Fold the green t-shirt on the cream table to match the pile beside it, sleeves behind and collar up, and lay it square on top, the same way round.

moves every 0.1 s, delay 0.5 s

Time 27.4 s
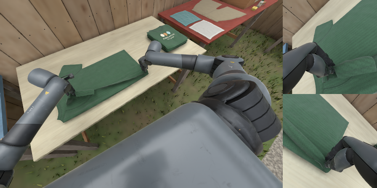C560 R506649391513598484439521577000t516536624i524553626m506553626r487547621e583576325 L394637334513598483558479421000t515463624i524450625m506449625r487453621e393590233

R500503501 L495513506499499500500
R499503501499500499500 L496513506499500499500
R499504502 L497512505e502498507
R499503502 L497511504
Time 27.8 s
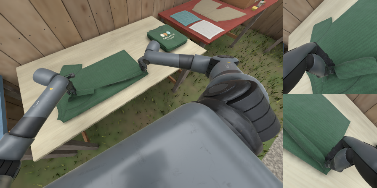C560 R505651392515597482439524576000t516536624i524553626m506553626r487547621e580577326 L390645339514597481557476422000t515463624i524450625m506449625r487453621e395591237

L498507501499499500500
L500502500
L500499500500500500500
hold
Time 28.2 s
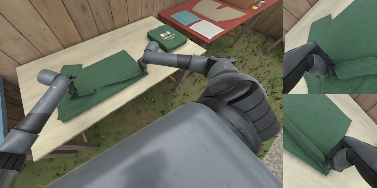C560 R505653393516597480440525576000t516536624i524553626m506553626r487547621e578578327 L388651341515597480557475422000t515463624i524450625m506449625r487453621e397591241

R500500500499500500500
hold
hold
hold
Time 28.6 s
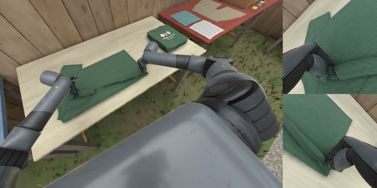C560 R505653393516597480440525576000t516536624i524553626m506553626r487547621e578578327 L388653342516597479558474423000t515463624i524450625m506449625r487453621e398591242

Rt505533485i498480491m500491495r500502501 Lt506467484i499518491m500509495r500497500
Rt502514494i500495497m500502498r499512502 Lt503486493i500501499m500497498r499489501
Rt501492499i501513500m500514500r498521501 Lt502509499i502483501m500482501r498480500
Rt500483500i502519499m500518500r498522500 Lt502518500i502484500m500478501r498479500
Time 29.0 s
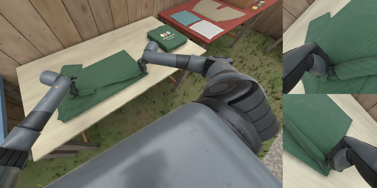C560 R505653393516597479440526576000t516536624i524553626m506553626r487547621e578578327 L388653342516597479557474422000t515463624i524450625m506449625r487453621e398591242

Rt500480500i502520499m500517499 Lt501522501i502480499m500483500
Rt500488500i501511499m500509499r499507499 L500500500t500512500i501489499m500493499r499492499
Rt500497500i500503500m500503500 Lt500503500
Li500499500
Rt500501500m500499500 Lr500499500
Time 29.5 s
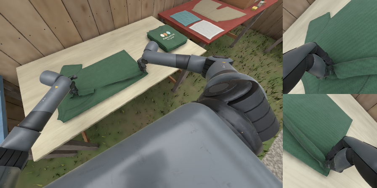C560 R505653393516597479440526575008t517535623i525559625m506561625r486562622e578578327 L388653342516597479557474422008t516464623i525441626m506438625r486438622e398591242

hold
hold
hold
R500500500501500500500 L500500500501500500500
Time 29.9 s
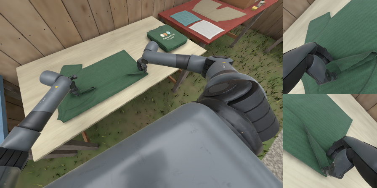C560 R505653393516597479440526575037t517520624i526574625m506574625r485573621e578578327 L388653342516597479557474422037t517480623i526427625m506427625r485427621e398591242

R499501501 L499501502502500501500
R498501502502500501500 L498501502502500502500
R497501503502500502500 L498502502502500502500
R498501503502500502500 L497502503502500501500
R498501503502500502500 L497502503502500501500
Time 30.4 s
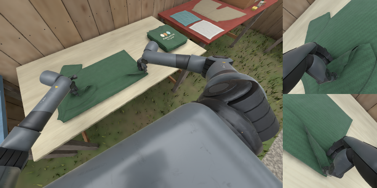C560 R505653393516597480440525576036t517521624i526573625m506573624r485573621e578578327 L388653342515597480557475422036t517480624i526427625m506427625r485427621e398591242

R497501503502500502500 L498501504502500502500
R496501504502501502500 L498501504502500502500
R497501504502501502500 L497501504502500502500
R497501504502500501500 L497502504502500501500
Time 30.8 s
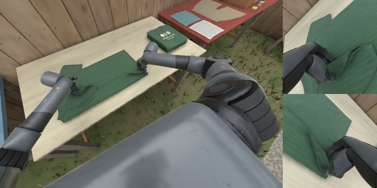C560 R504654394514598483439522576036t517521624i526573625m506573624r485573621e578579327 L386654344513598483558479421036t517480624i526427625m506427625r485427621e398591242

R497501505502500501500 L497501504503500501500
R496501505502500502500 L496501505503500502500
R496501505502500502500 L496501505
R496500505 L496500505
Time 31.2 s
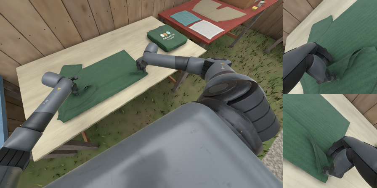C560 R502654396511598485439518577036t517521624i526573625m506573624r485573621e577580326 L385654345510598486559482421036t517480624i526427625m506427625r485427621e398592242

R496500506 L495500506
R495500506 L495500506
R495500506 L496500506
R495500507 L495500507
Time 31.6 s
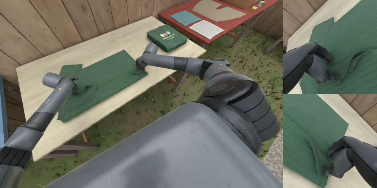C560 R500655399509599488439515578036t517521624i526573625m506573624r485573621e576581326 L383655348509599489559486420036t517480624i526427625m506427625r485427621e399592243

R495499507 L495499507
R495500507 L495500507
R494500507 L495500507
R494500508 L494499508
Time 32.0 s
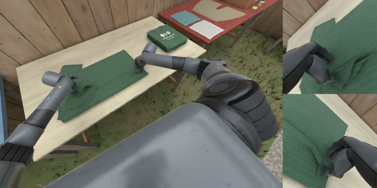C560 R498655401509599488439515578036t517521624i526573625m506573624r485573621e573581328 L381655351509599489559486420036t517480624i526427625m506427625r485427621e400591246

R495500508 L493500508
R494499508 L494500508
R495500506 L496500506
hold
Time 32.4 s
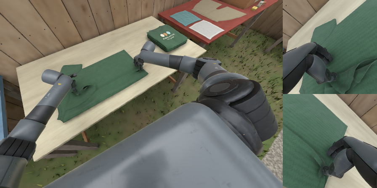C560 R496655404509599488439515578036t517521624i526573625m506573624r485573621e569582329 L379655353509599489559486420036t517480624i526427625m506427625r485427621e401589250

hold
hold
R500499500
hold
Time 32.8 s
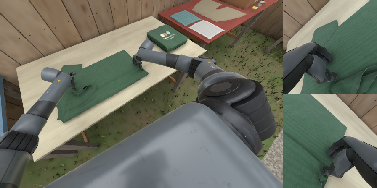C560 R494655407509599488439515578036t517521624i526573625m506573624r485573621e565582331 L377655357509599489559486420036t517480624i526427625m506427625r485427621e403587255

R500499501
hold
hold
R501500500
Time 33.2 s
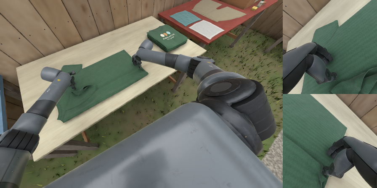C560 R493655408509599488439514578036t517521624i526573625m506573624r485573621e564582331 L377655357509599489559486420036t517480624i526427625m506427625r485427621e403587255

hold
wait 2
R500497500 L500495500
R499495500 L501490499
R499493501 L502487498499500500500
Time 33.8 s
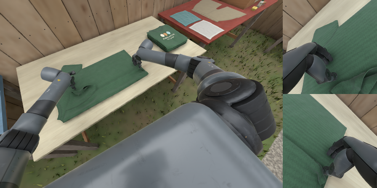C560 R494655408509599488439514578036t517521624i526573625m506573624r485573621e564582331 L377655357509599489559486420036t517480624i526427625m506427625r485427621e403587255

R499492501 L503487496498500499500
R498490502 L505486495
R498488502 L507487493498501499500
R498487502 L510489487
R498486502 L515491482e489504479
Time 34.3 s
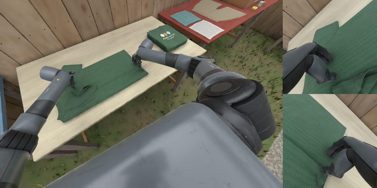C560 R493653408509599488439514578036t517521624i526573625m506573624r485573621e565581331 L377651356508599488559486421036t517480624i526427625m506427625r485427621e402587254

R498485502501500500500 L520494475e489507473
R498485503502500501500 L524496471e492509470
R498487503503500503500 L526499469e494510470
R498488503504500503500e507495500 L525502470e497509472
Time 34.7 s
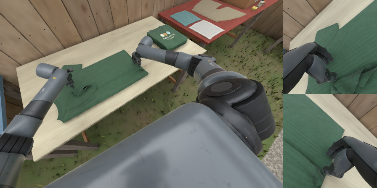C560 R493649409509599488439514578036t517521624i526573625m506573624r485573621e565579332 L379646354510599486558483420036t517480624i526427625m506427625r485427621e399587249

R498490502504499503500 L523506473e499509475
R498491503503499503500 L520509476e501508479
R499493502503500502500 L514511483e502506485
R499493502503500502500 L509512490e502504491
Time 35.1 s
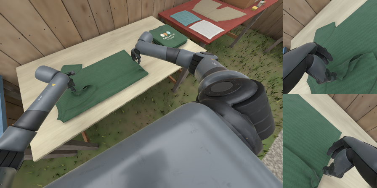C560 R492642411507599491439511578036t517521624i526573625m506573624r485573621e566578333 L390643341509599486558483420036t517480624i526427625m506427625r485427621e395590237

R499496502502500502500 L506514494
R499497502502500501500 L503514496
R500497501 L501514498
R500498501501500501500 L501513499
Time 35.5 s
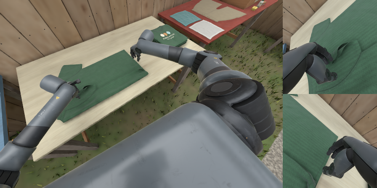C560 R491638412503600496438505578036t517521624i526573625m506573624r485573621e569576332 L398646331510599486558483420036t517480624i526427625m506427625r485427621e395594227

L501507499
R500500500
hold
hold
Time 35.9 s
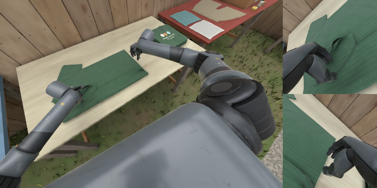C560 R490636413501600500438501578036t517521624i526573625m506573624r485573621e570576332 L400653328510598486558483420036t517480624i526427625m506427625r485427621e396596225

hold
hold
R500500499
hold
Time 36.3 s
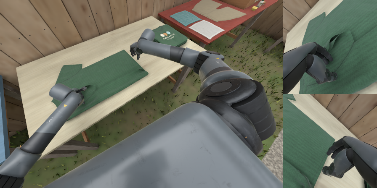C560 R490636413500600500438500578036t517521624i526573625m506573624r485573621e570576332 L401655328510598486558483420036t517480624i526427625m506427625r485427621e397596225

hold
R500500500
hold
L500500501
L498500502
L497500504
L497500505
L497500504
L497500504
L497500504
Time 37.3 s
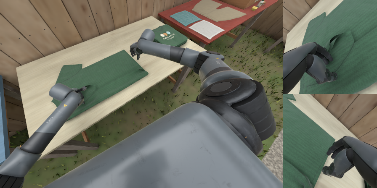C560 R490636413500600500438500578036t517521624i526573625m506573624r485573621e570576332 L400655329510598486558483420036t517480624i526427625m506427625r485427621e397596226

L497499505
L497499505
L497500504
L496500504
